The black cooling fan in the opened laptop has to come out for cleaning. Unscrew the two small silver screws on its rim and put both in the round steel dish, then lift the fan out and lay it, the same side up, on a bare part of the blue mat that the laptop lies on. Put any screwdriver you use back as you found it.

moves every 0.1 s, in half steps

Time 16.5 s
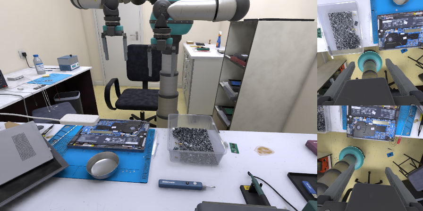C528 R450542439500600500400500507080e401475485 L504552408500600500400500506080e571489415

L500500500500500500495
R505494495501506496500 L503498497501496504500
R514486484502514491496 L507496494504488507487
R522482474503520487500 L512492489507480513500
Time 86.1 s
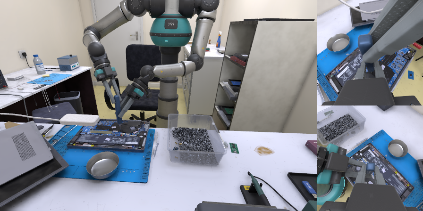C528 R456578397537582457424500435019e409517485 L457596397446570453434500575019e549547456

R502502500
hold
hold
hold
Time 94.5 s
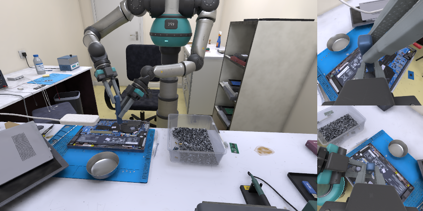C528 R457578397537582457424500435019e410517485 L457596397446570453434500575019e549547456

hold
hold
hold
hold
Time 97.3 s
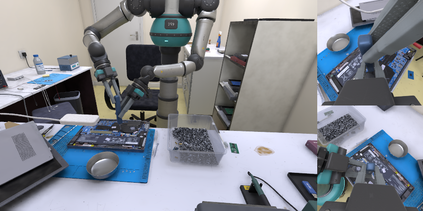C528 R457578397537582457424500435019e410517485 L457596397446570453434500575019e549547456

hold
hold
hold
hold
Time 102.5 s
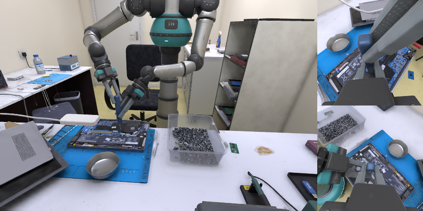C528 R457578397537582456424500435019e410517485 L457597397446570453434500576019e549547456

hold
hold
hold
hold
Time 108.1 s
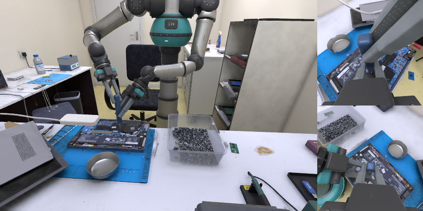C528 R457578397538582456424500435019e409517485 L457596397446570453434500575019e549547456

hold
hold
hold
hold
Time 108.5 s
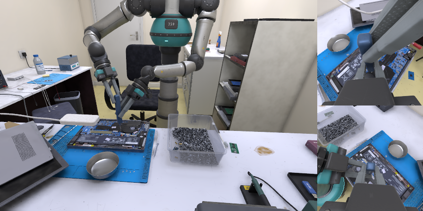C528 R457578397538582456424500435019e409517485 L457596397446570453434500575019e549547456

hold
hold
hold
hold
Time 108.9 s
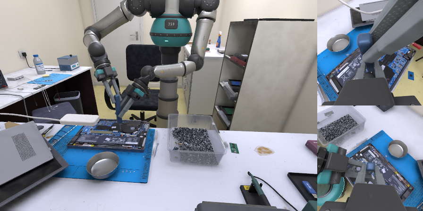C528 R456578397537582456424500435019e409517485 L457596397446570453434500575019e549547456

hold
hold
hold
hold
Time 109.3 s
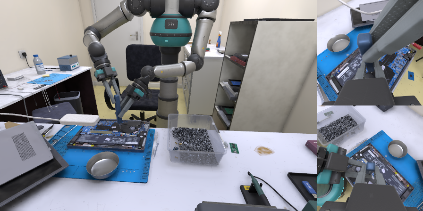C528 R457578397538582456424500435019e409517485 L457596397446570453434500575019e549547456

hold
hold
hold
hold
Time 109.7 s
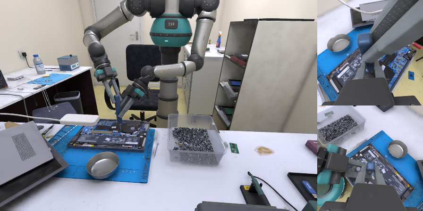C528 R457578397538582456424500435019e409517485 L457596397446570453434500575019e549547456

hold
hold
hold
hold
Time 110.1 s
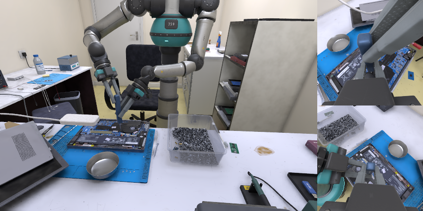C528 R456578397537582456424500435019e409517485 L457596397446570453434500575019e549547456

hold
hold
hold
hold
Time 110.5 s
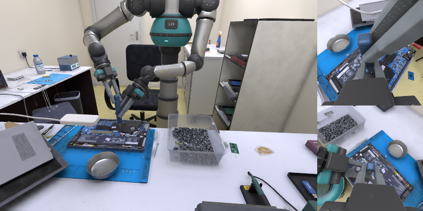C528 R456578397537582456424500435019e409517485 L457596397446569453434500575019e549547456

hold
hold
hold
hold
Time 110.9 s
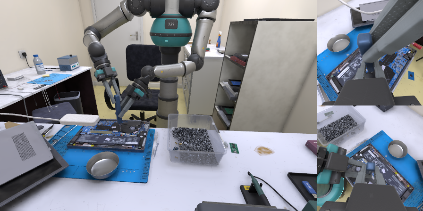C528 R457578397538582456424500435019e409517485 L457596397446570453434500575019e549547456

hold
hold
hold
hold
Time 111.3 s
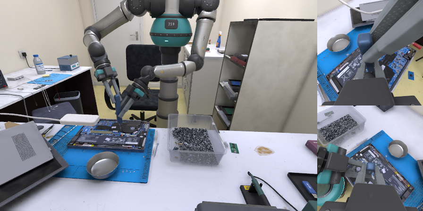C528 R457578397537582456424500435019e409517485 L457596397446570453434500575019e549547456

hold
hold
hold
hold
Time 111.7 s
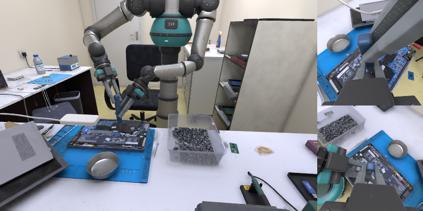C528 R456578397537582456424499435019e409517485 L457596397446569453434500575019e549547456

hold
hold
hold
hold
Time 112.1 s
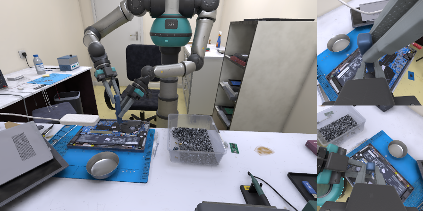C528 R457578397538582456424500435019e409517485 L457596397446570453434500575019e549547456

hold
hold
hold
hold
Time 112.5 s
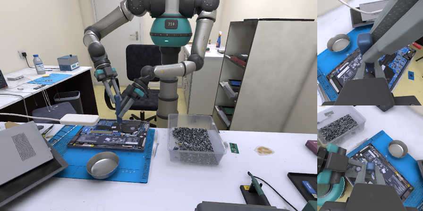C528 R457578397538582456424500435019e409517485 L457596397446570453434500575019e549547456

hold
hold
hold
hold
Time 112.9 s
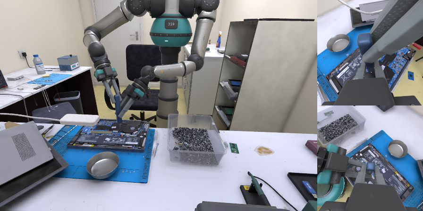C528 R456578397537582456424500435019e409517485 L457596397446569453434500575019e549547456

hold
hold
hold
hold
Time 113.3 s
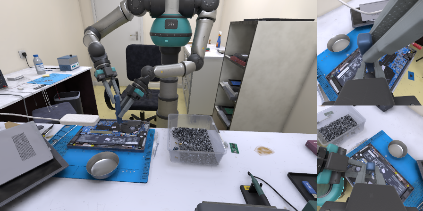C528 R456578397537582456424500435019e409517485 L457596397446569453434500575019e549547456

hold
hold
hold
hold
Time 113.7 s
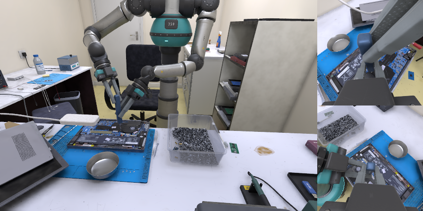C528 R457578397538582456424500435019e409517485 L457596397446570453434500575019e549547456

hold
hold
hold
hold
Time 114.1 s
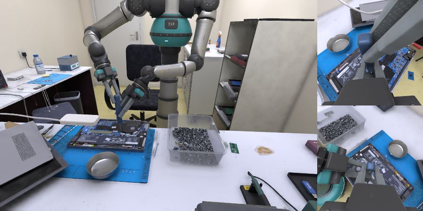C528 R456578397537582456424500435019e409517485 L457596397446569453434500575019e549547456

hold
hold
hold
hold
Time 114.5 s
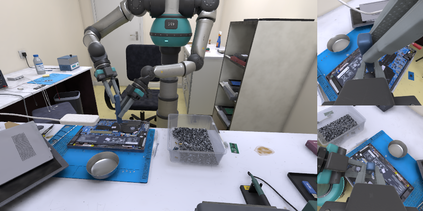C528 R456578397538582456424500435019e409517485 L457596397446570453434500575019e549547456

hold
hold
hold
hold
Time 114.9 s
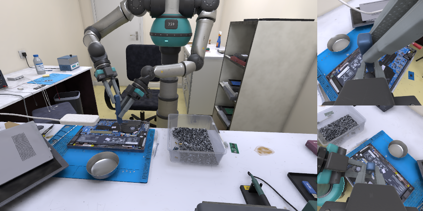C528 R457578397538582456424500435019e409517485 L457596397446570453434500575019e549547456

hold
hold
hold
hold
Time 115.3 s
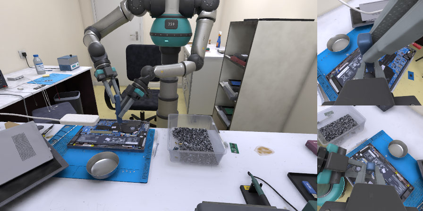C528 R456578397537582456424500435019e409517485 L457596397446570453434500575019e549547456

hold
hold
hold
hold
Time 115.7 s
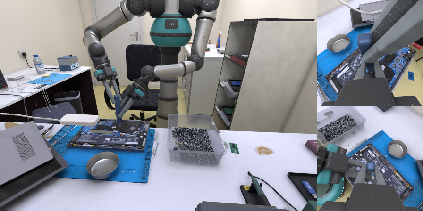C528 R456578397537582456424499435019e409517485 L457596397446569453434500575019e549547456

hold
hold
hold
hold
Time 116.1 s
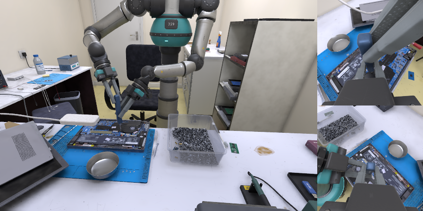C528 R457578397538582456424500435019e409517485 L457596397446570453434500575019e549547456

hold
hold
hold
hold
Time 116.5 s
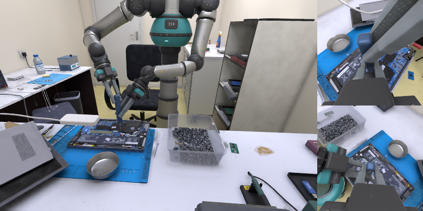C528 R456578397537582456424500435019e409517485 L457596397446570453434500575019e549547456

hold
R500506502 L502506501
R498500500 L500500502
R500492500 L502494500
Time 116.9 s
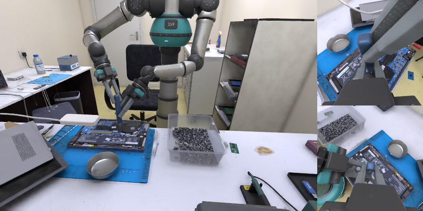C528 R456578397538582457424500435019e409517485 L457596397446570453434500575019e549547456

R500486500 L502488500
R500484498 L500486498
R498488499 L500490498500500498517
R498492499 L500492498
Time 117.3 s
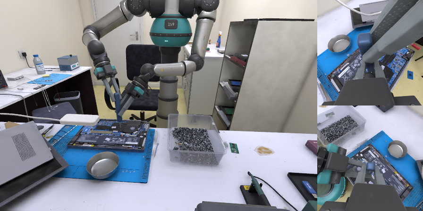C528 R456575397538582457424500435019e409516485 L457594397446570454434500575022e549547456

R500494500 L500494500
L498496500
hold
hold
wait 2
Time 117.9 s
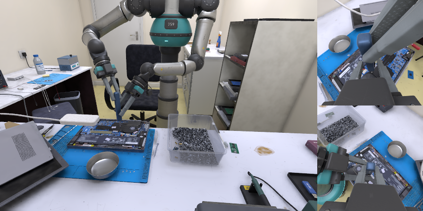C528 R456575397537582457424500435019e409516485 L457593397447571454434500575036e549547455

R511500503 L514500505
R527500508 L527500508
R541500514 L540500512
R548498517 L548500517
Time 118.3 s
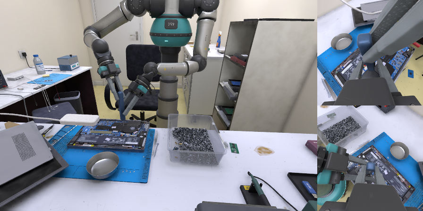C528 R462575399537582457424500435019e410517485 L462593399447571453434500575036e554549457

R554500517 L554502517e558506510
R558500518 L558502518
R553500515 L553504515
R543504514 L542504512
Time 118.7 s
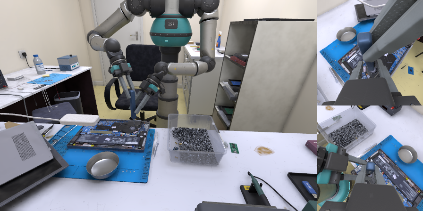C528 R472575402537582457424500435019e413523484 L473593402447571454434500575036e567550460

R532506511 L529506509
R522506507 L520508507
R511504503 L511506503
R502502501
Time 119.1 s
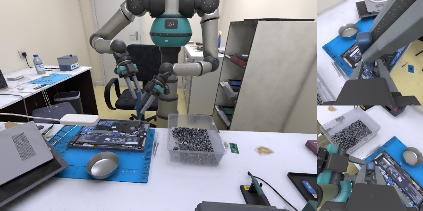C528 R479576404537582457424500435019e416526484 L479595405447571454434500575036e572550462

L500500500
hold
hold
R500502500 L502502500
R502502500 L501504498
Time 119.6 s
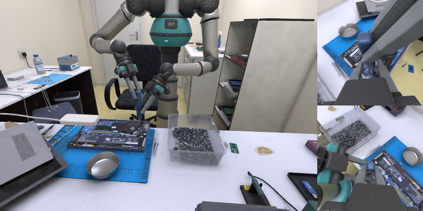C528 R479576404537582457424500435019e416526484 L479595404447571454434500575036e572550462

R502504500 L501504498
R502504500 L500502498
hold
R500500500
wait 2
